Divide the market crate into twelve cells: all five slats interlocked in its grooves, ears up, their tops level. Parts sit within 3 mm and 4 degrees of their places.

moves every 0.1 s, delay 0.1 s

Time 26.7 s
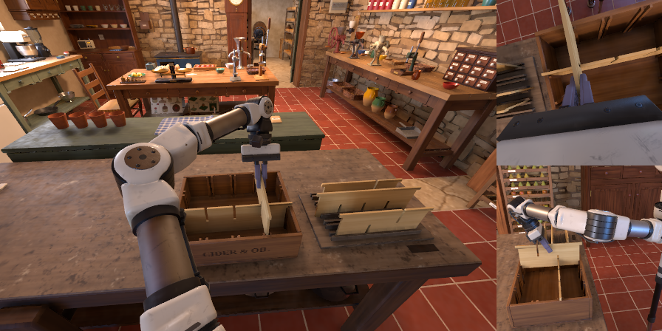C536 R511607368504588453401499490005e457557322

R499518500e498509502
R499520500e498509501
R500522500
R500523500500500500500
R500520500
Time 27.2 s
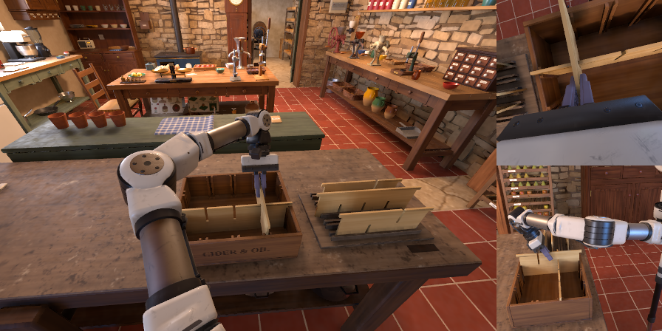C536 R511616369505588453401500490005e456562322

R500517500
R500513500
R500509500
R500504500
hold
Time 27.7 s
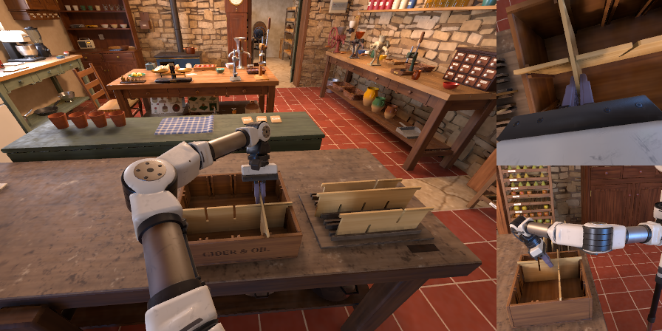C536 R511625369505588453401500490005e456566323

hold
R500502500500500500517
hold
hold
hold
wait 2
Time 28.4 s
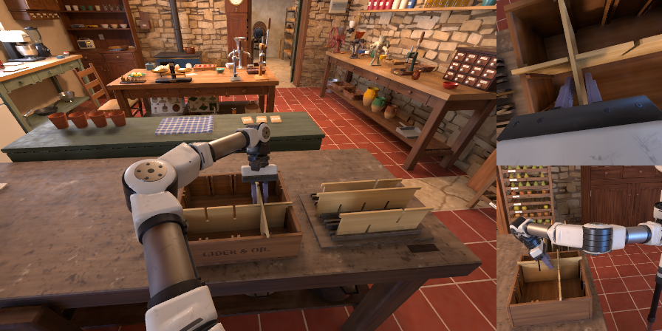C536 R511625369505588453401500490022e456566323

hold
hold
R500494500
R500486500
R500474500
R502464500500499500500
